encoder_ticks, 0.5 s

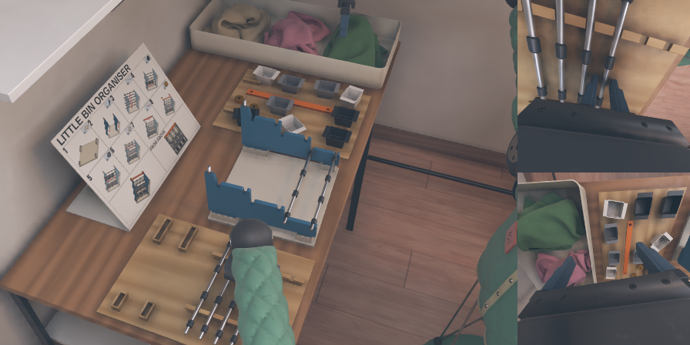R joints 17 103 -1 104 106 -102 14, 560 -689 259, 0 0 -100, 0 100 0, 110. L joints 105 40 -108 115 -83 77 -28, 684 100 27, 0 0 -100, -98 18 0, 22. Torso joints 486. Camera 553 723 1105, 12 -67 -73, -98 -18 0
2239,3220,2032,3236,3256,893,2208,110,3247,2498,819,3357,1106,2928,1734,22,486

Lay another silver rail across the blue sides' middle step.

2238,3220,2033,3236,3256,893,2208,110,3248,2498,818,3359,1100,2928,1737,0,486
